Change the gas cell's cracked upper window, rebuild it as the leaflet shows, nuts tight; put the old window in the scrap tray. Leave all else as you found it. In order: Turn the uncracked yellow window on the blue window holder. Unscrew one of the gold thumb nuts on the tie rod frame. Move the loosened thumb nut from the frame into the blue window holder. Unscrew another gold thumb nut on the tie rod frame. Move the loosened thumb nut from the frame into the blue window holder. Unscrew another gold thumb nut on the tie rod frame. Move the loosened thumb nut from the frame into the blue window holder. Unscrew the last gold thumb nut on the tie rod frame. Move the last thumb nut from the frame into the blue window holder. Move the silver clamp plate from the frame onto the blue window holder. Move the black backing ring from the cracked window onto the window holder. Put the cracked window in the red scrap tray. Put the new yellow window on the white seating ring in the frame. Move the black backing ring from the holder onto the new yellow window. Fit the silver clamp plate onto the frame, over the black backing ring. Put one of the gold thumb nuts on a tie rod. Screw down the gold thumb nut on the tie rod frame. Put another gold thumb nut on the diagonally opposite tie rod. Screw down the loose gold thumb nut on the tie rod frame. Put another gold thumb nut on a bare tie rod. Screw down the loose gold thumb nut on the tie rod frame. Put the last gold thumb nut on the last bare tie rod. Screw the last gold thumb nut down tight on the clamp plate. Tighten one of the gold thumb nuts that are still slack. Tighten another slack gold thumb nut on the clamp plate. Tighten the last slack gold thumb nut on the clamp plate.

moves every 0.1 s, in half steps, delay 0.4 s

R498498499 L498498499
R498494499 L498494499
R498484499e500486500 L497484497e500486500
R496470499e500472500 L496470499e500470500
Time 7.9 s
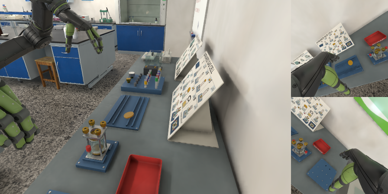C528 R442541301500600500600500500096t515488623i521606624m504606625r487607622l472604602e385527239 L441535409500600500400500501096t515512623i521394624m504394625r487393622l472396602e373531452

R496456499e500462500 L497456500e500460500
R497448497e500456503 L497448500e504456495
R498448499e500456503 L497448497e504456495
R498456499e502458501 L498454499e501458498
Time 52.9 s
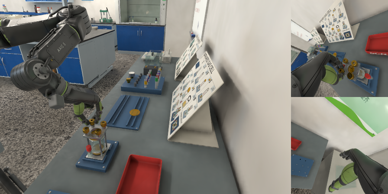C528 R428508259500600500591500458096t515488623i521606624m504606625r487607622l472604602e351493226 L457580361496599513439508421010t514467624i524443626m505442625r490457556l478458551e439507403

L499498502499468502500t500499500i500501500m500501500
Lt500502500i500498500m500498500
L498498499497498500500t501503500i500496500m500496500
Lt501506499i500490499m500492499r500501502l500501501
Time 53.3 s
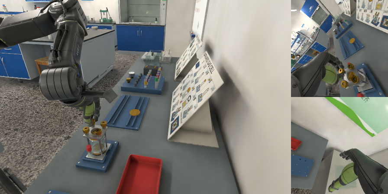C528 R428508259500600500591500458096t515488623i521606624m504606625r487607622l472604602e351494226 L458580361489599510500510400010t514467624i524443626m505442625r489457556l478458551e439505395

Lt501506500i500490499m501492499r500501504l500501504
Lt501502500i499494500m501495500r500502507l501502506
L497498500500510500500i499499501
L496494502500532500500r500500502l500500502e497486497
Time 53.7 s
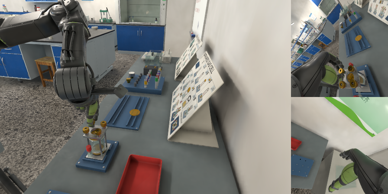C528 R428508259500600500591500458096t515488623i521606624m504606625r487607622l472604602e351494226 L458580361487599507514509401015t514470624i525440626m505440625r489457556l478458551e440507395

L496492502500560500500i500502500m500501500r500500502l500500502
L496490499500588500500
L494492500500604500500r500501503e489470531
L496494502498608499500r500500502l501500502e486470546
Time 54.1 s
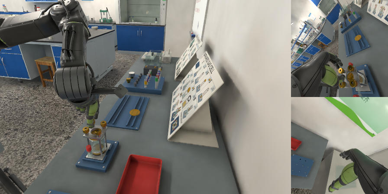C528 R428508259500600500591500458096t515488623i521606624m504606625r487607622l472604602e351494226 L458580361487599508508509401026t515473624i524432626m506432625r490459562l478461556e439505395

L496496502498608499500r500500502
L495500503499610502500e483512593
L493500502499610502500e476546622
L496498502497610500500e461566640
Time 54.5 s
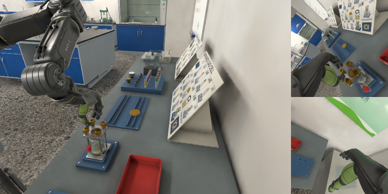C528 R428508259500600500591500458096t515488623i521606624m504606625r487607622l472604602e350493226 L457579361495599514444508418025t515473624i524433626m506433625r490460565l478461558e437499402

L498496506498606499500e442570643
L499496507498600499500
L499498504498594499500
L500498503497584500500
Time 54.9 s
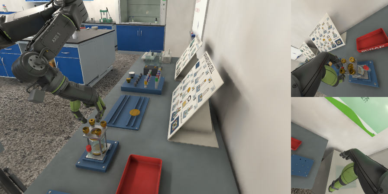C528 R428508259500600500591500458096t515488623i521606624m504606625r487607622l472604602e351494226 L457579361504599513403507476025t515473624i524433626m506433625r490460566l479461560e433503419

L500498503497572500500
L500498503497566500500
L502498504499562502500
L503498503499560502500
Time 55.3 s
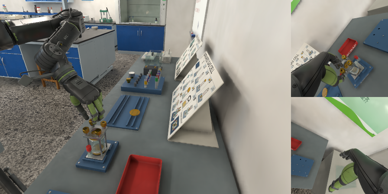C528 R428508259500600500591500458096t515488623i521606624m504606625r487607622l472604602e351494226 L457579361512599505418507557025t515473624i524433626m506433625r490460566l479461560e416516448

L502496501498558499500
L500498500498558499500e508512497
L499498502500562500500
L499498502500568500500
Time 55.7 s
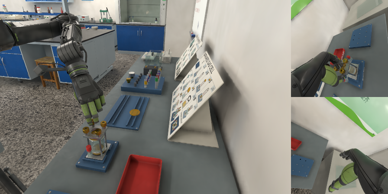C528 R428508259500600500591500458096t515488623i521606624m504606625r487607622l472604602e351494226 L457579362512599498455507589025t515473624i524433626m506433625r490460566l479461560e411518452

L500496500500572500500
L498498499499584502500
L500498497499600502500
L500498497497610500500e570494407
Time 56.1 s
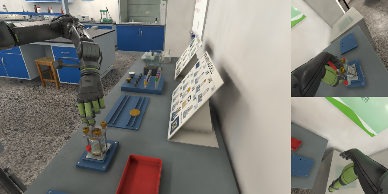C528 R428508259500600500591500458096t515488623i521606624m504606625r487607622l472604602e351493226 L458579362510599492499508600025t515473624i524433626m506433625r490460566l479461560e415520450

L500498497498612499500
L500498497501612498500
L498502496503612500500e549502389
L500504497501612498500
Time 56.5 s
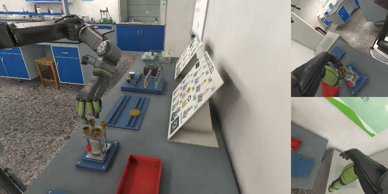C528 R428508259500600500591500458096t515488623i521606624m504606625r487607622l472604602e351494226 L458579362502599486562510578025t515473624i524433626m506433625r490460566l479461560e427519436

L500504497501610498500t500498500i500504500m500503500e527494402
L498504499503582500500t500496500i500506500m500505500
L497500500504550498500i500506500
L497500503503524497500t500497500i500501499m500505500
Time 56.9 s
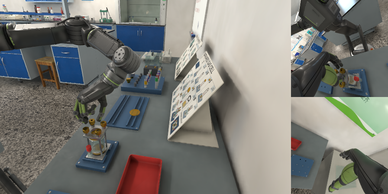C528 R428508259500600500591500458096t515488623i521606624m504606625r487607622l472604602e350493226 L458579361491599487599510506025t515473624i524433626m506433625r490460566l479461560e438520414

Lt500497500i500500499m500505500
Lt500497500m500505500
Lt500497501m500499500
L499498502500498500500t500499500m500502499
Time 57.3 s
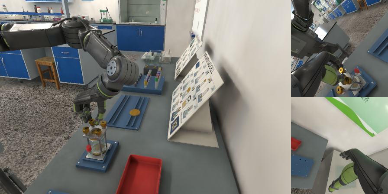C528 R428508259500600500591500458096t515488623i521606624m504606625r487607622l472604602e350493226 L458580361486599494589510455017t515470624i524438626m506438625r490460566l479461560e440519404

L499498502500480500500t501493497i499503499m500506497r500500498l500500499
L497500503500454500500t501487495i499506498m499509496r500500497l500500497
L498500506500422500500t501491497i499505499m499507497l501500497e488504553
L498498506501398498500t501490497i499505499m500507497r500500497
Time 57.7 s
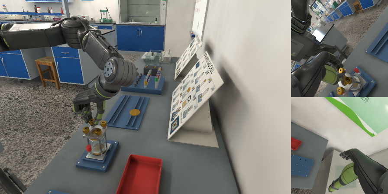C528 R428508259500600500591500458096t515488623i521606624m504606625r487607622l472604602e351494226 L458580361486599494588509454014t515468625i524437625m506439626r490460566l479461560e440519404

L496496505501386498500t502488496i499506498r500500497l501499498e465498599
L495496503500382500500t502487496m500508497l500500498
L495496503500380500500r500500497l500500498e443502612
L495496503498382499500l500500498
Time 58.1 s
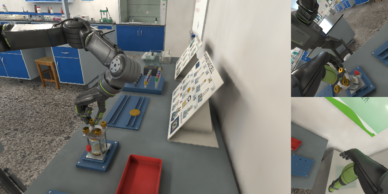C528 R428508259500600500591500458096t515488623i521606624m504606625r487607622l472604602e351493226 L458580361490599490599510495011t515466623i524439625m506441625r490460563l479461557e437520416

L494498500498392499500r500499497l500499498
L494498500498404499500e441498565
L494496500498414499500r500499498l500499498
L494496500498426499500
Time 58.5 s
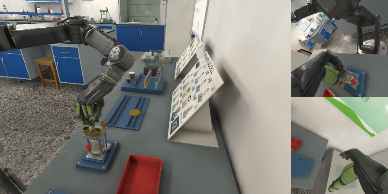C528 R428507259500600500591500458096t515488623i521606624m504606625r487607622l472604602e350492226 L458580361501599488567508574011t515466623i524439624m506442625r490460560l479460554e425520439

L496498499500434500500
L496498499500438500500r500499499l500499499
L494498498498440499500
L495498496501440498500
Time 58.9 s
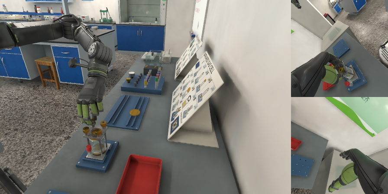C528 R428508259500600500591500458096t515488623i521606624m504606625r487607622l472604602e351494226 L458580362510599492504508600010t515465623i524439624m506442625r490459558l478459552e414520450

L495496496501438498500e511508494
L495498496500438500500
L495498496500434500500
L498496496500422500500
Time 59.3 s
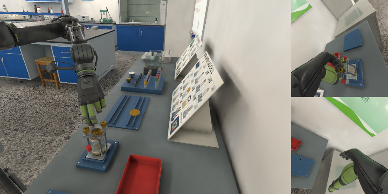C528 R428508259500600500591500458096t515488623i521606624m504606625r487607622l472604602e351494226 L458580362512599497459508591010t515465623i524439624m506442625r490458556l478458551e411520452

L500498494501412498500e566486430
L500498494501402498500
L501498496501390498500e581484379
L501498496503384500500
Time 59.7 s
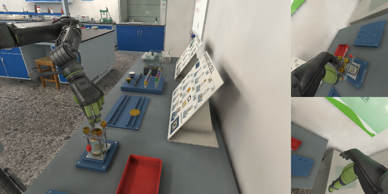C528 R428508259500600500591500458096t515488623i521606624m504606625r487607622l472604602e351493226 L457580362512599504420507560010t515465623i524439624m506442625r490458556l478458551e417521447

L501498496504382501500e557476364
L500500497503382503500e536446373
L501498498504382501500e518428381
L502498501504382501500e507444400
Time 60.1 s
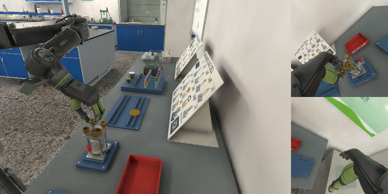C528 R428508259500600500591500458096t515488623i521606624m504606625r487607622l472604602e351493226 L457580361506599511401508488010t515466624i524439624m506442625r490458556l478458551e434518425

L504498501503384500500e503472426
L502498501502400501500e501488450
L500498503500424500500t502488496i499504499m500505498r500499499e499490467
L500498503500454500500t501495499i500502500m500502499
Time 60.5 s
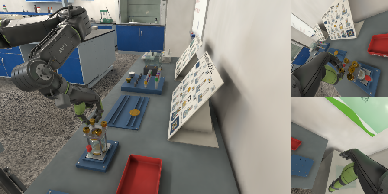C528 R428508259500600500591500458096t515488623i521606624m504606625r487607622l472604602e351493226 L457580361495599513446508416010t514466624i524440624m506442625r490458556l478458551e439506401

L499498502499480502500t500501500i500499500m500499500r500501500
L499498502499492502500t500503500i500497500m500498500r500501501
Lt500504500i500495500m500496500
hold
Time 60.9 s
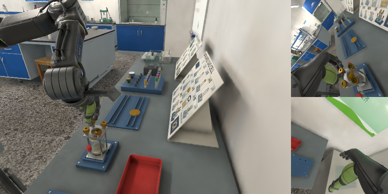C528 R428508259500600500591500458096t515488623i521606624m504606625r487607622l472604602e351494226 L458580361488599508509509401011t514466624i524439624m506442625r490457556l478458551e439504394

Li500501500
L497498500500502500500
L497496500500520500500t501501500i500501500m500497500r500501504l500501501
L496494499500542500500t501502501i500498501l501502505
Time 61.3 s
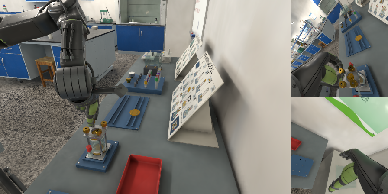C528 R428508259500600500591500458096t515488623i521606624m504606625r487607622l472604602e351494226 L458580361487599507515509402018t514470624i524436624m506438625r490458557l478458551e439505394

L494490500500570500500i500497501m500497500l500502504e494478510
L494490500500596500500r500501505l501501506e490470521
L494494500499608502500i500498500e487468536
L494496500499610502500r500500504l501501504
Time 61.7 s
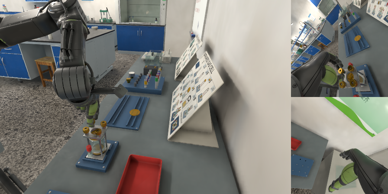C528 R428508259500600500591500458096t515488623i521606624m504606625r487607622l472604602e351494226 L458580361488599508504509400020t514471624i524437625m506435625r490459559l478459551e439503394

L495498503500610500500l500500502e487504579
L495498503498610499500l500500501e484534613
L496498502497610500500r500500501e473566638
L497498503497610500500e454574645
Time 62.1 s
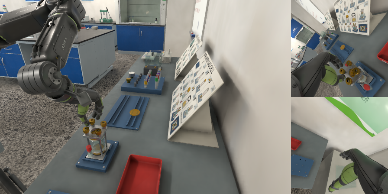C528 R428508259500600500591500458096t515488623i521606624m504606625r487607622l472604602e350493226 L457579361495599514437508422024t515473625i524434625m506433625r490460564l479460558e436497403

L499498507498604499500
L499498507498598499500
L499498504497590500500
L500498503497578500500
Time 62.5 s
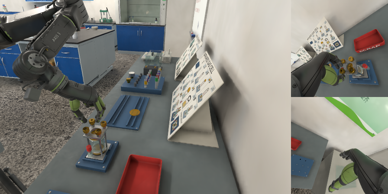C528 R428508259500600500591500458096t515488623i521606624m504606625r487607622l472604602e351494226 L457579361506599512400507495025t515473625i524433625m506433625r490460566l479461559e429508430

L500498503497568500500
L500498503499564502500
L502496501499562502500
L502496501497560500500
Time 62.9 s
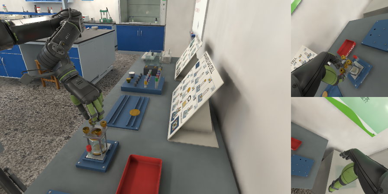C528 R428508259500600500591500458096t515488623i521606624m504606625r487607622l472604602e351493226 L457579361512599504422507562025t515473625i524433625m506433625r490460566l479461559e415516449

L500498503498558499500e503514500
L500498503500560500500
L499500502500564500500
L500496500498568499500
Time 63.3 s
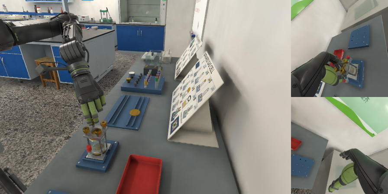C528 R428508259500600500591500458096t515488623i521606624m504606625r487607622l472604602e351493226 L457579361512599497459507591025t515473625i524433625m506433625r490460566l479461559e411517452

L498498499500576500500
L500496497499592502500
L500496497499604502500e566492417
L500498497497610500500
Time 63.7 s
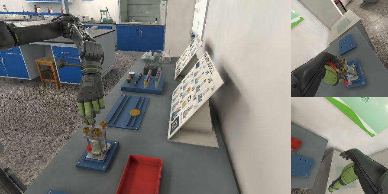C528 R428508259500600500591500458096t515488623i521606624m504606625r487607622l472604602e351494226 L458579362510599492498508600025t515473625i524433625m506433625r490460566l479461559e414519450

L500498497498612499500
L500500497501612498500e554496388
L500502497501610498500
L500504497501610498500
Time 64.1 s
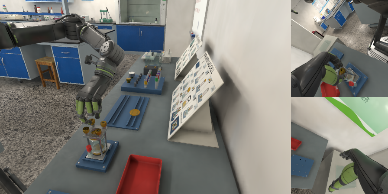C528 R428508259500600500591500458096t515488623i521606624m504606625r487607622l472604602e351494226 L458579362502599486560509579025t515473625i524433625m506433625r490460566l479461559e425518438

L498506499503602500500t500493500i500505500m500505500e522496411
L497504500504570498500
L497500500503538497500t500493500i500505500m500505500
L497500503501516498500t500494500i500505500m500505500
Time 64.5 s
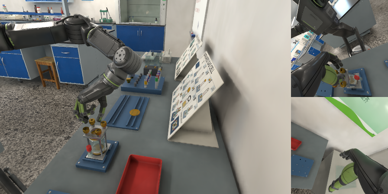C528 R428508259500600500591500458096t515488623i521606624m504606625r487607622l472604602e351494227 L458579361490599487599510498025t515473625i524433625m506433625r490460566l479461559e438519412

Lt500499499i500501500m500505500
Lt501493498i499502499m500502499
Lt502487495i499504498m500504497r500500497l500500498
L499498502501494498500t502485495i499505498m500504497l501500497
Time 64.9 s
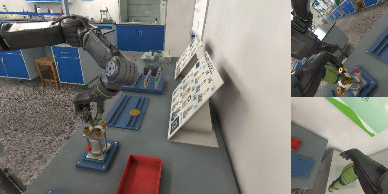C528 R428508259500600500591500458096t515488623i521606624m504606625r487607622l472604602e351494226 L458580361486599494588510454014t515467625i524438626m506439625r490460566l479461559e440518404

L499498502501472498500m500505498r500500497
L497498503500446500500t502486496i499506499m500506498r500500497l501499497
L495496506500418500500t502488497e486506562
L495496506500398500500t502487496i498507498m500506497r500500497l500500498e478498581
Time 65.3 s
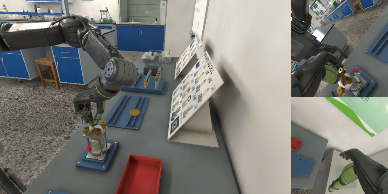C528 R428508259500600500591500458096t515488623i521606624m504606625r487607622l472604602e351494226 L458580361486599494589510455011t514465624i524439625m506440625r490460564l479461558e440518404

L496498505500390500500t503484495m500507497r500500497l500500498e464496596
L495498503500388500500t503483494i498508497l500500498
L493496502500388500500t503483494r499499497l500499498
L493496502500390500500l500499498e439502598
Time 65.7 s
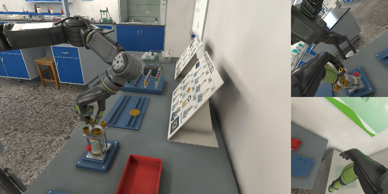C528 R428508259500600500591500458096t515488623i521606624m504606625r487607622l472604602e350493226 L458580361492599488599509511011t514465625i524439626m506440625r491460561l479460555e437518417

L494496500500394497500t504483494
L496498499500400497500
L494498498498416499500m499508496r500498499l500499499
L494496498498430499500
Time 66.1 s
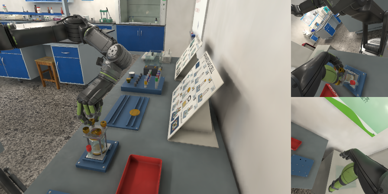C528 R428508259500600500591500458096t515488623i521606624m504606625r487607622l472604602e351493226 L458580362502599487558509581010t514465624i523439625m506440625r490459557l479459552e425519439

L497496497500436500500
L497498497500438500500
L495498496498440499500
L495498496500440500500
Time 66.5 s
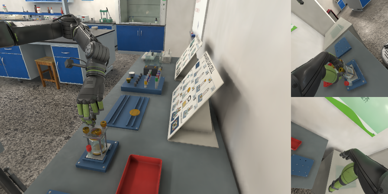C528 R428508259500600500591500458096t515488623i521606624m504606625r487607622l472604602e350493226 L458580362510599492498508600010t515464624i524438625m505440625r490458556l478458551e414520450

L498496496500440500500t502483494i499509497m501506498
L498498496501434498500
L498498496501428498500
L501496496501422498500
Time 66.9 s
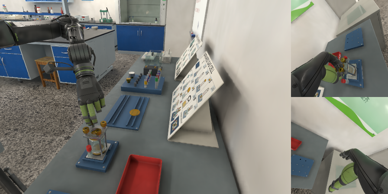C528 R428508259500600500591500458096t515488623i521606624m504606625r487607622l472604602e351493226 L457580362512599498454508589010t515464624i524438625m505441624r490457556l478458551e411520453

L501498496501410498500e566488427
L501498496501398498500
L501498496503390500500e580482376
L501498496503386500500
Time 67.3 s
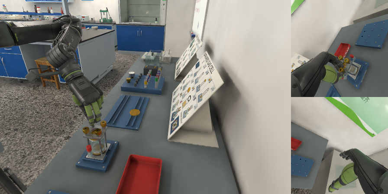C528 R428508259500600500591500458096t515488623i521606624m504606625r487607622l472604602e351493226 L457580362512599505416507553010t515465624i524439625m507440625r490457556l478458551e418519447

L500500497504388501500e553486374
L500502500503388503500e534458384
L502500501504388501500e519440389
L502498501504388501500e508446399
